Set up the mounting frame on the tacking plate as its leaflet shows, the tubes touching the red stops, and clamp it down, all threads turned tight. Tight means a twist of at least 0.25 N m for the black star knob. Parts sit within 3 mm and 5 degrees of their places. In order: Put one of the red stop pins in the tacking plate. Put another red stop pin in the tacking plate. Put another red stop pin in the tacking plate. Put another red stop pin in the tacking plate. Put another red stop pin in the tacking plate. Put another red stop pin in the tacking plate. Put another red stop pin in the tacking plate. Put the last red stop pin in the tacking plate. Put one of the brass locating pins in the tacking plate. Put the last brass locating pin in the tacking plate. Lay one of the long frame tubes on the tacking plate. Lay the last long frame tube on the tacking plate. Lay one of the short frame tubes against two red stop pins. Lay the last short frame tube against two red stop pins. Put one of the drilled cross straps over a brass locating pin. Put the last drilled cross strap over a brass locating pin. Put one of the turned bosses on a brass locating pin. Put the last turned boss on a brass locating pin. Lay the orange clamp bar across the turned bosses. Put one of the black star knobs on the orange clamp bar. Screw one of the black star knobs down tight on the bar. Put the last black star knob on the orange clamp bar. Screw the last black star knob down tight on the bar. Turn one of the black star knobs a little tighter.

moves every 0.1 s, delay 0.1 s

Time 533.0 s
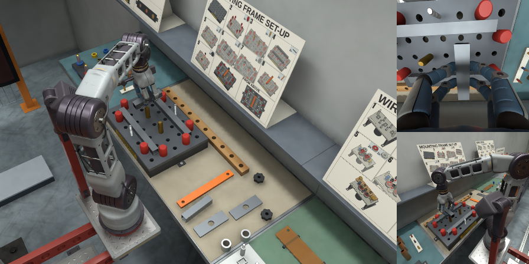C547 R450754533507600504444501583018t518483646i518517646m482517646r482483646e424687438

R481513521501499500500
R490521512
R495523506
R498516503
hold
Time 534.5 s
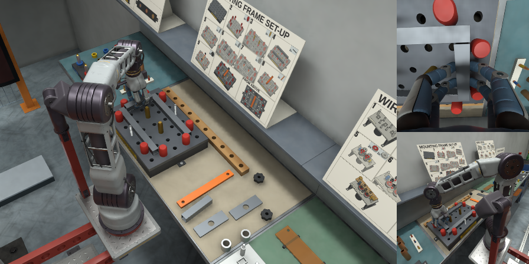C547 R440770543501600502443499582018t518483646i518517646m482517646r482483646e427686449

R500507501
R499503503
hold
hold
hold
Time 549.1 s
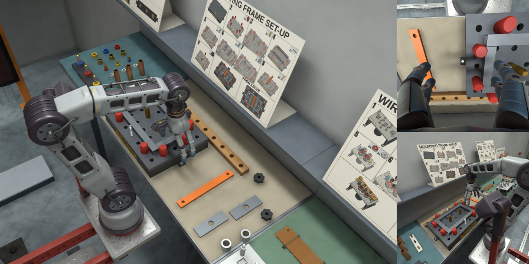C547 R484759476500600500443500582122t518430647i518568648m482568647r482432648e398691437

R511506476t500505500i500496500m500496500r500503500
R511506476i500496500m500495500r500505500
R511506475t500503500i500496500m500495500
R510505476t500503500i500496500m500495500r500505500
R510505476t500506500i500496500m500495500
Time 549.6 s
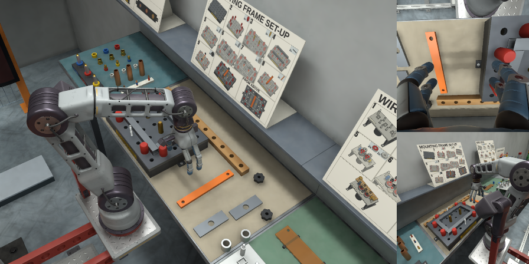C547 R490762463500600500443500582109t518437647i518562647m482561647r482438647e398690444

R511506476t500509500i500496500m500495500r500505500
R511506476t500508500i500496500m500495500
R511506476t500507500i500494500m500495500r500505500
R511505476500500499500t500505500m500495500r500507500
R511506476t500505500i500495500m500495500r500505500
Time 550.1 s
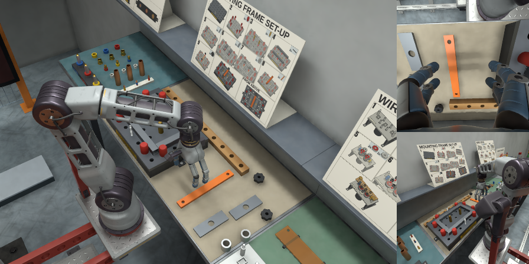C547 R496765450500600500443500582092t518448647i518556647m482554647r482444647e403689450

R511505475t500505500i500495500m500495500r500504500
R512506475t500505499i500494500m500495500r500505500
R511506476t500504498m500495500r500508499
R511506476t500505496i500494500m500495499r500505500
R511505476t500504495i500495499m500495497r500505499
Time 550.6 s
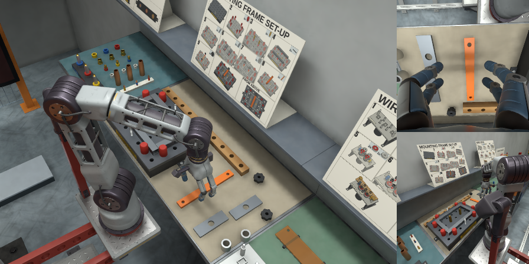C547 R503769437500600500443500582076t518456646i518548647m482547646r482452647e411687453

R511506476t500499500i500494496m500494495r500505495
R511506476t500502497i500495494m500495493r500505494
R511506476t500505493i500495493m500495493r500505493
R510507478499499499500t500505493i500496493m500496493r500504493
R509509480t500503495i500496493m500496493r500505493
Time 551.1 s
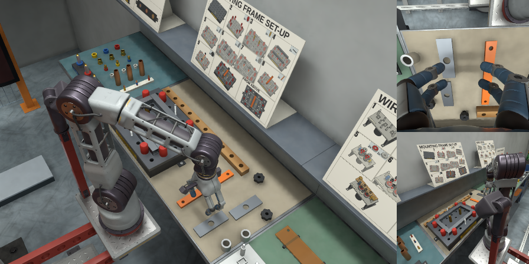C547 R509772424500600500443500582061t518462640i518539641m482538639r482461641e421686452

R508513482i500496494m500496494r500504494
R507517485500500500500t500501499i500496494r500504495
R505523490t500502498
R502524495t500503496r500501498
R500516498t500504499i500496499m500496499r500504499
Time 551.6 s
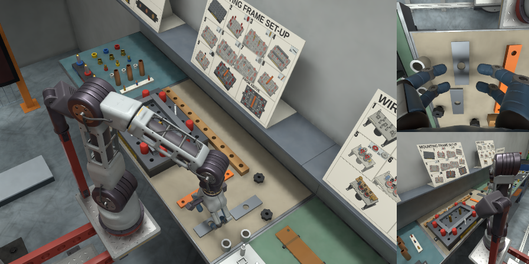C547 R513780415501600500442500582051t518465635i518532631m482532631r482468631e429686449

R500505499t500505501i500492498m500492497r500508497
Rt500500499i500501500m500501500r500499500
hold
R500501500
R500509500
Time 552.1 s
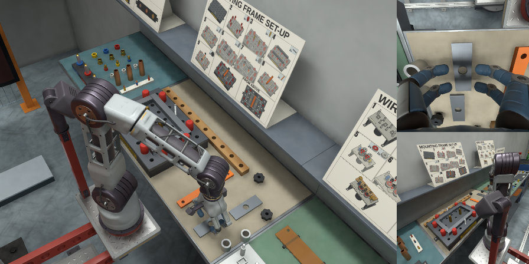C547 R513784415501600500442501582045t518468632i518530630m482530630r482470630e431686448

R501517500t500500499
R501519500
R500516500
R500509500
hold
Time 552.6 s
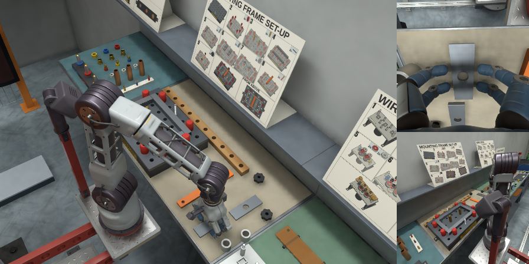C547 R513791415501600500442501582048t518468630i518532630m482532631r482468631e434686447

hold
R500501500t500503500i500497500m500496500r500503500
Rt500505500i500495500m500495500r500505500
Rt500504500
Rt500505500i500495500m500495500r500505500
Rt500504500i500495500m500495500r500505500
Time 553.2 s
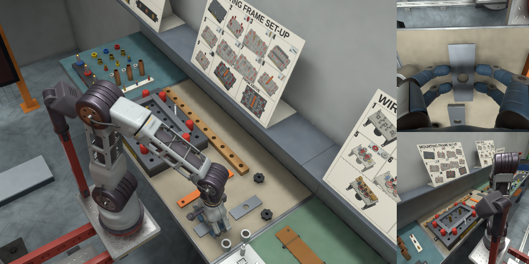C547 R513791415501600500442501582041t518472630i518529630m482529630r482472631e434686447

Rt500499500i500495500m500495500r500505500
Rt500502499i500495498m500494498r500506498
Rt500510495i500484492m500483492r500517492
Rt500518491i500474485m500474485r500526484
Rt500518491i500473484m500472484r500528483
R500500500i500474486m500473485r500527485
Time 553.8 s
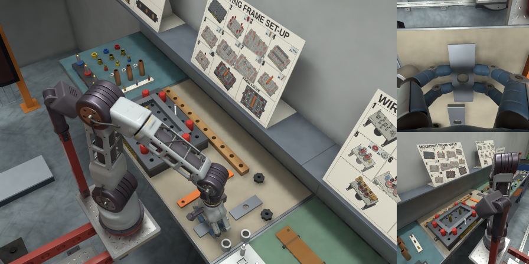C547 R513792415501600500442501582034t518475630i518525629m482525629r482475630e434686447

hold
hold
R500489500
R499477501
R496464507
R493458516
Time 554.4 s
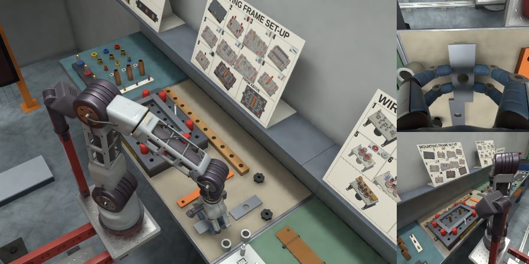C547 R513786415501600500442501582034t518475630i518525629m482525629r482475630e432686448

R486464529
R480476540
R477485547
R476490549
R476491549
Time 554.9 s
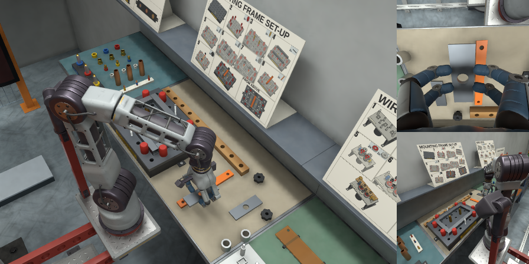C547 R504771434501600499442501582034t518475630i518525629m482525629r482475630e414687453

R476491548
R476492548
R476492549
R476492549
R476491549501501500500
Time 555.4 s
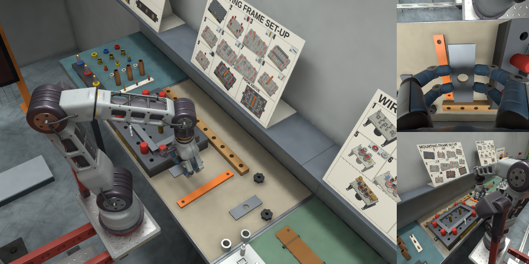C547 R490767459501600499442502582034t518475630i518525629m482525629r482475630e398690446

R476491549
R477491549
R477492549
R476492549
R477491549
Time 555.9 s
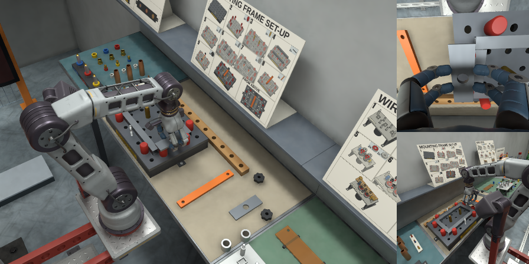C547 R477763485502600499443502582034t518475630i518525629m482525629r482475630e398692431

R478491548
R480494542
R484498534
R490504522
R495510512501500501500
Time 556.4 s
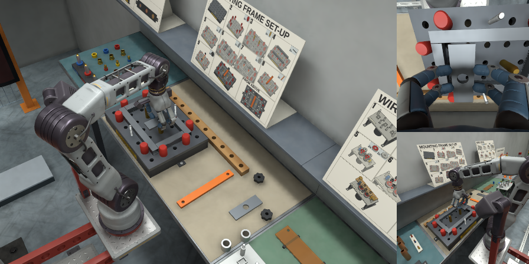C547 R466760506502600499443501582034t518475630i518525629m482525629r482475630e411689428

R498508504
hold
hold
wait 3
R500500500
hold
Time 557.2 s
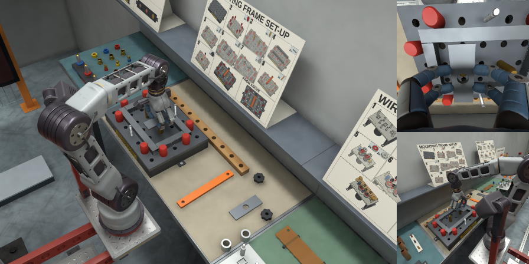C547 R465763508501600500443500582034t518475630i518525629m482525629r482475630e413689429

R500500500
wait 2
R500502501499500500500
R500506501499500501500
R500510500
R500512500
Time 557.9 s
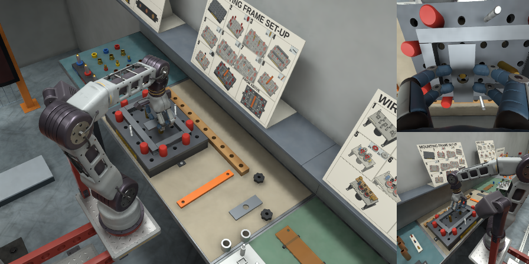C547 R465765508500600499443501582034t518475630i518525629m482525629r482475630e414689430

R500515500
R500518500
R500519500
R500518500
R500515500
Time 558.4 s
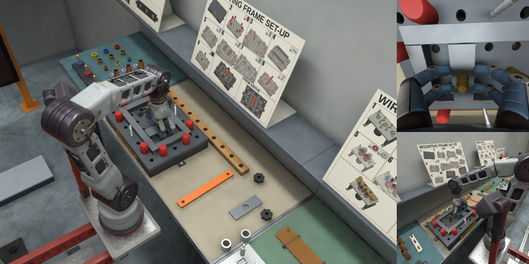C547 R465774508500600499443500582034t518475630i518525629m482525629r482475630e415688431

R500512499
R500506500
hold
R500500500
hold
R500501500t500514493i500479490m500479490r500521490
Rt500505498i500492498m500492498r500508498
Rt500499500i500499500m500499500r500501500
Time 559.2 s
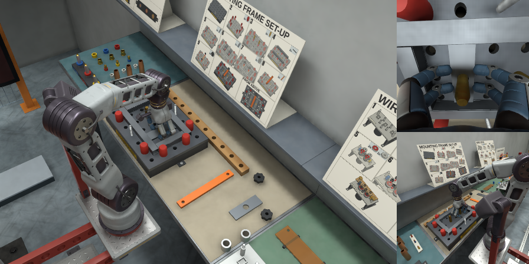C547 R465779508500600499443501582035t518475630i518525630m482525630r482475630e416688433

Ri500501500m500501500r500499500
Rt500499500
Rt500499500m500501500
Rt500497500i500502500m500502500r500498500
Rt500496500i500503500m500503500r500497500
Rt500496500
Rt500496500r500497500
R501499499t500496500i500502500m500502501
